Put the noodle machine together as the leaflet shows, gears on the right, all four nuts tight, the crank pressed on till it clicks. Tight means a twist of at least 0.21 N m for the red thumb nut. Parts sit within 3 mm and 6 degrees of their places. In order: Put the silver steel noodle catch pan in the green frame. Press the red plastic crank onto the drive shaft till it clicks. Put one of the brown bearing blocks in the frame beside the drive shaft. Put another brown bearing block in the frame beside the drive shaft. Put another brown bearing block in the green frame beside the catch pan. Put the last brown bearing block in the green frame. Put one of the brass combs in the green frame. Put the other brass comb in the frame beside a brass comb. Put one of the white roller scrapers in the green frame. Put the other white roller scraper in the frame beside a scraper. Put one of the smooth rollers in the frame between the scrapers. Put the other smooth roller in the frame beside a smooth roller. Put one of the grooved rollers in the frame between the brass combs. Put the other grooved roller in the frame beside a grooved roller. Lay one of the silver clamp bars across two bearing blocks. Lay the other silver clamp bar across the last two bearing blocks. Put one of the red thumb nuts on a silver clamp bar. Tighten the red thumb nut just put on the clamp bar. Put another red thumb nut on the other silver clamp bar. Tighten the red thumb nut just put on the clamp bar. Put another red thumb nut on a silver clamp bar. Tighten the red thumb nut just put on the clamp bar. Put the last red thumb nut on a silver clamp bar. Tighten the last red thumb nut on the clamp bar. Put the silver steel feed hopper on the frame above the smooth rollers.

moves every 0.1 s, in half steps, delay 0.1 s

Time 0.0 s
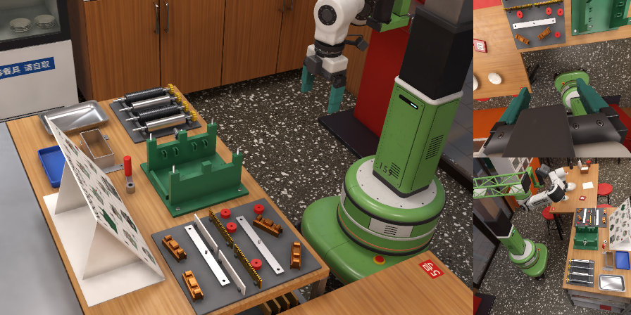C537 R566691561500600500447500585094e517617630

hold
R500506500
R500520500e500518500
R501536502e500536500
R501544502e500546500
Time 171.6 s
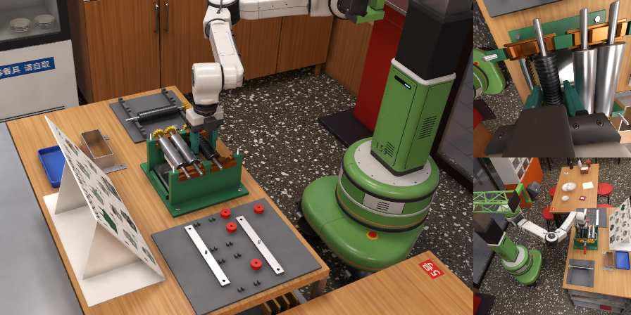C537 R496757594500600500412500452045e506686678

R503472501
R496450509498506501500
R485432523500514500500e495458525
R470434551500532500500e495456547
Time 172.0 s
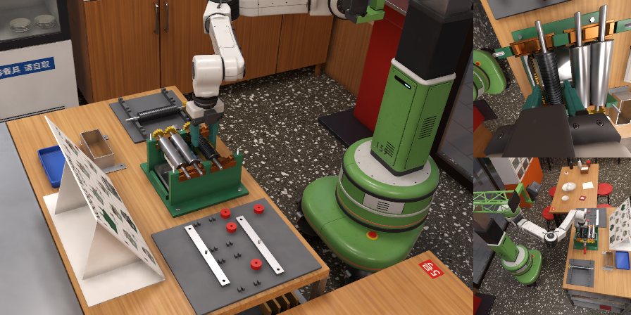C537 R496751594500600500411500454045e505683680

R453452580500552500500e499472572
R441476604500564500500e504486592
R438486611500568500500
R438492611502570499500
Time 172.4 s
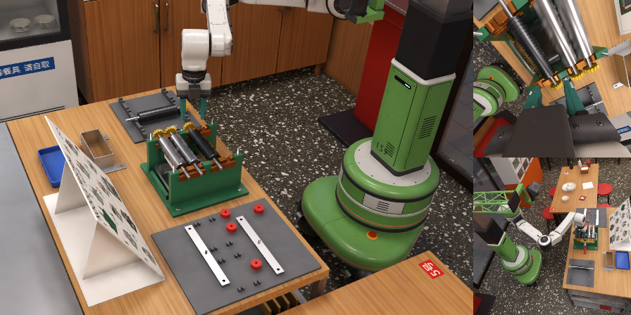C537 R487741610499600500401499485045e505677694

R435494610502570499500e519498580
R435502610500570500500e519498576
R435508610500570500500e522500570
R437518609500570500500e521512563
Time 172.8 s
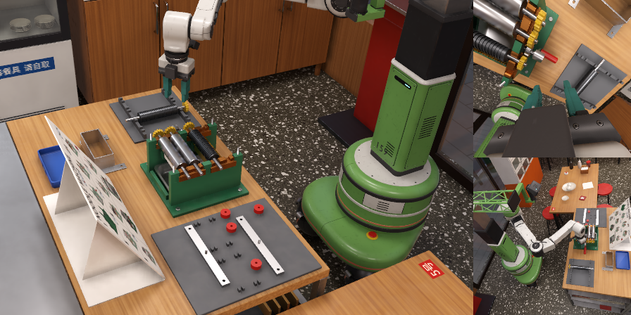C537 R472741636500600500409500542045e509676712

R438520606501568502500e520510553
R446544600502562499500e519528542
R450556586500554500500e519534533
R463574564500540500500e514542518
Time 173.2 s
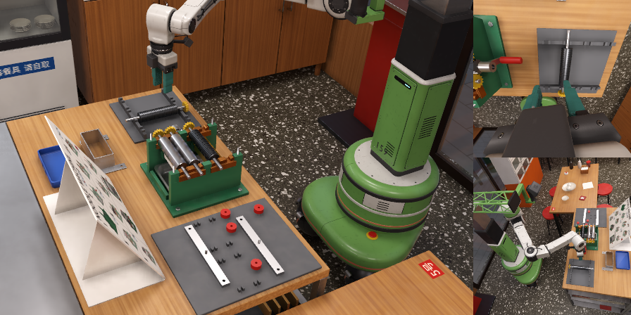C537 R460747658501600500439500579045e513680723

R477576539501524502500e506542504
R490564516501510502500e503532496
R498548505e503526496
R500530500
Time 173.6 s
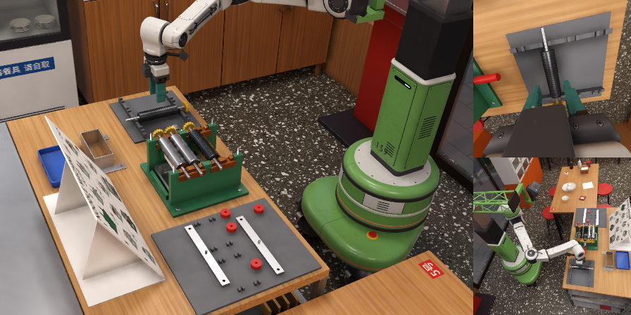C537 R455762665500600501452500588045e515688725

R500518500
R500508500
hold
hold
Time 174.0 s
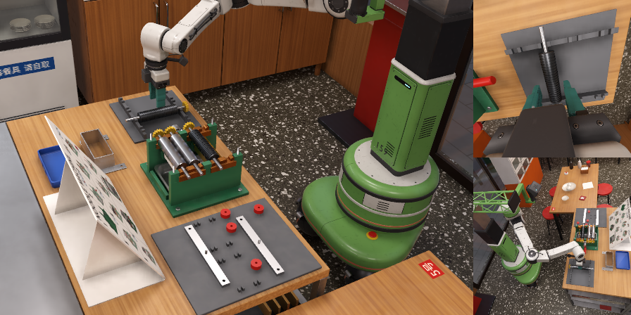C537 R455766665500600501452500588045e516691724

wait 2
R500516500500502500500
R503532501
R503546501
R500548500498502501500
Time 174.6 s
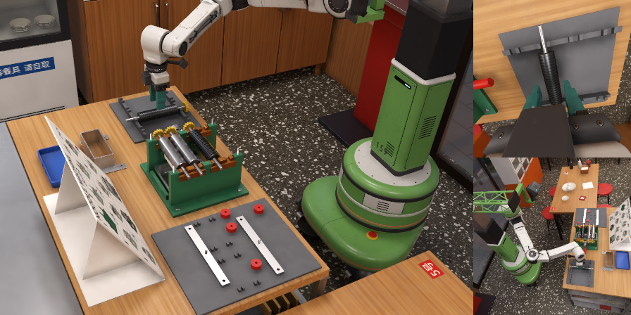C537 R456769665500600501452500588045e516693724

R500542500
R500530500500500500500
R500514500
hold
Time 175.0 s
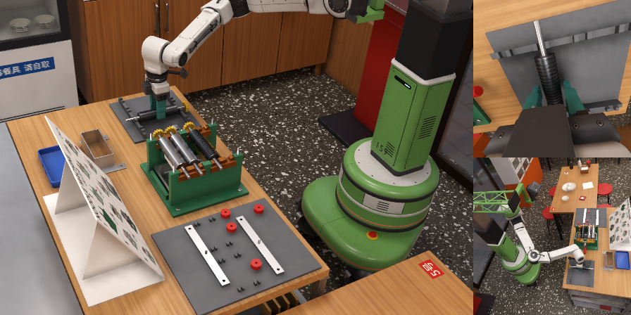C537 R455777665500600500453500588045e516698722

R503500501
hold
hold
R500498500500500500460
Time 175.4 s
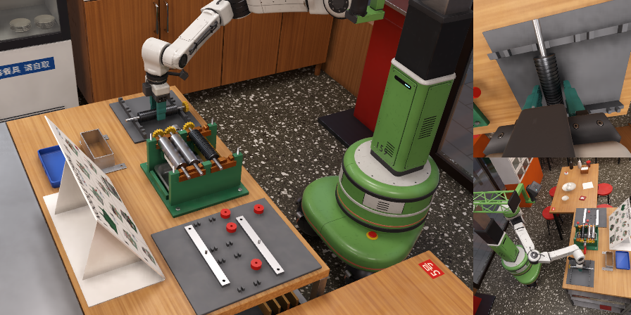C537 R456778665500600500453500588045e517699722

R500500500500500500460
R500500500500500500460e497492499
hold
R500498500500500500464
hold
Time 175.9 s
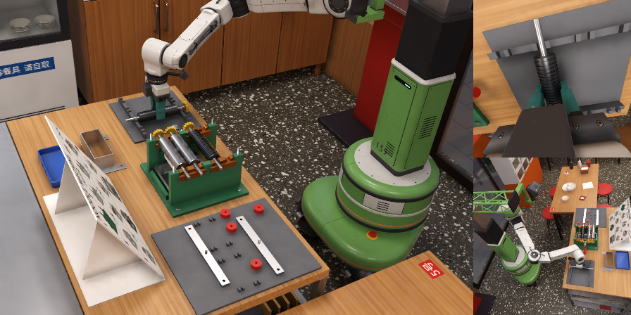C537 R456778665500600500453500588035e516698722

R498488501
R498470501
R500442500
R502416499501498502500
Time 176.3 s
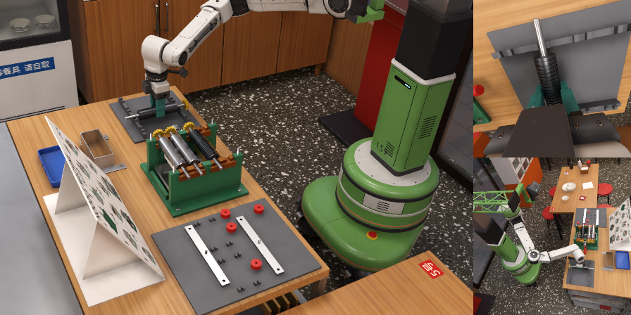C537 R456775665500600500453500588034e516697723

R508398489504492503500e493440513
R518386477507484505500e489430505
R531390459514472509500e488430495
R545404443518458513500e483430480
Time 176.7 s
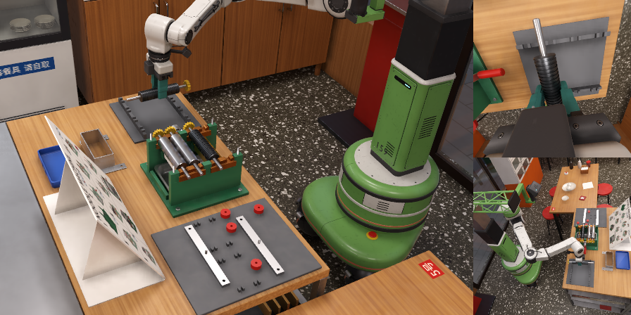C537 R458754662497600504446495584034e515685726

R557424426523448518500e480436465
R564444418523440524500e482448460
R565458408521436528500e481460454
R568476405518434531500e481470445
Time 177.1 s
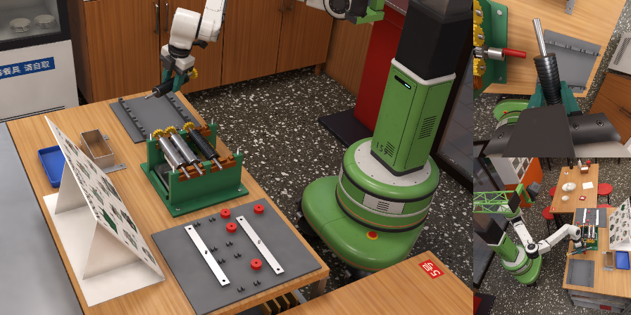C537 R470739647478596515421473555034e512672720

R568484400513434534500e482480442
R570492399509434536500e483490437
R570496395506432538500e484500434
R571502394501432538500e488512432
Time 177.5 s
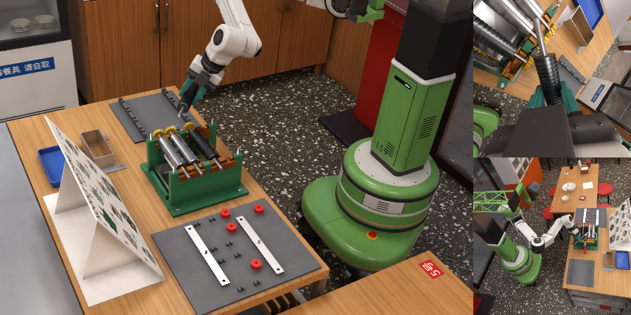C537 R484737626449586506415449510034e508668708

R570510395496436536500e488520437
R565520399492440533500e491532439
R556532415491450527500e493540447
R543544440491462518500e499546462
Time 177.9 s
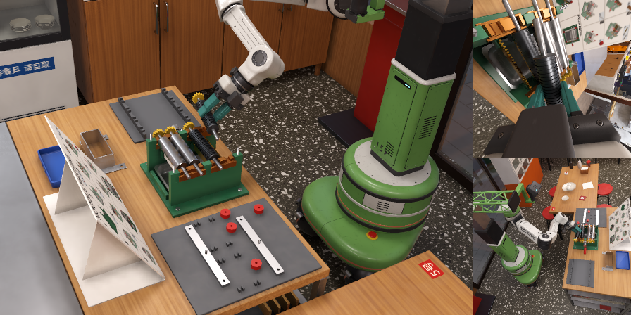C537 R498740604433570476434429476034e505672694

R527544466495476512500
R513536486
R503528496498498501500
R500516500
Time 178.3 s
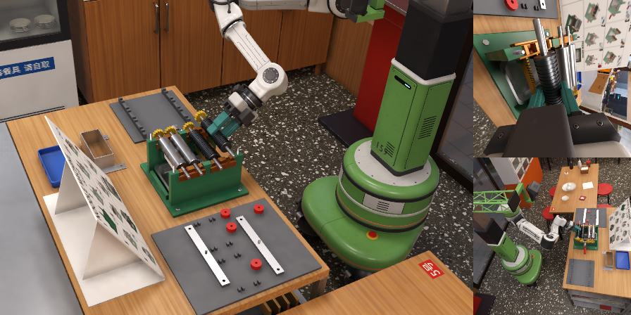C537 R503749597433564464443423469034e505680688

R501508502500500500500
hold
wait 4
R501498502501500502500
R501500502
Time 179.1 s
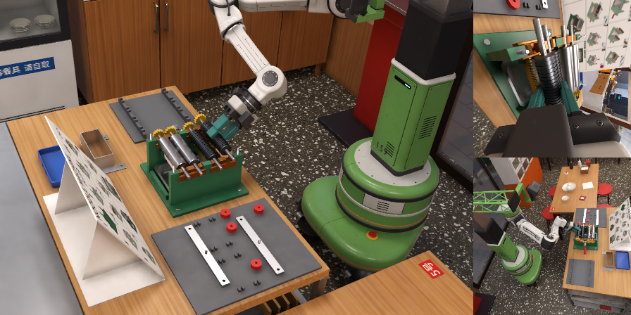C537 R503751597433565464443424469034e505682688

R501502502
R501506502
R501508502
R501508502
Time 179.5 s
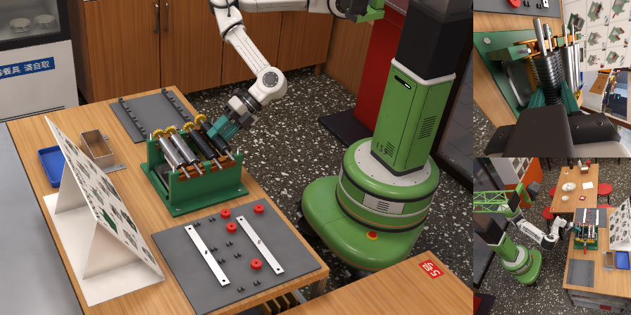C537 R503751597432564464444423469034e505683688

R502506499
R502506499
R503508501
R501508502
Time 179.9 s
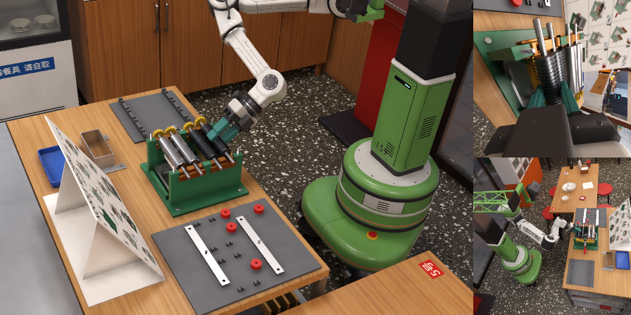C537 R503753597432564464444423469034e505685688

R500506500
R500508500
hold
R501500502
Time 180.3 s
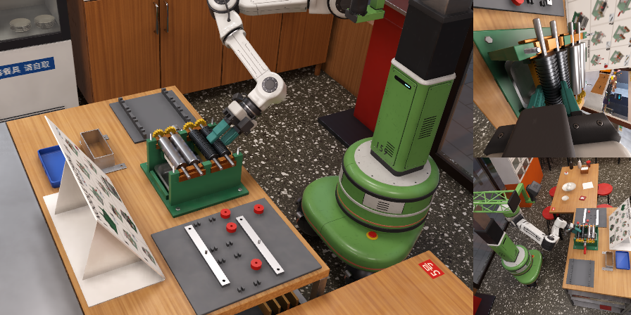C537 R503756597432564464444423469034e506686688

R501498502501500502500
hold
hold
R501500502500500500514
R501500502500500500506
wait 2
